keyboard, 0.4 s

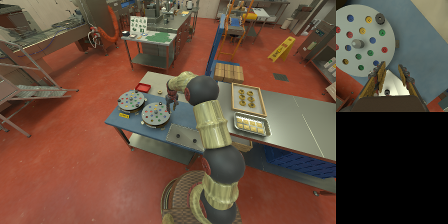R 32 772 625, 0 100 2, 89 -1 46, 40. Camera 1764, 0 79 61, 100 0 0

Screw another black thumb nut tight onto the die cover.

> d61 r1 s74 q16
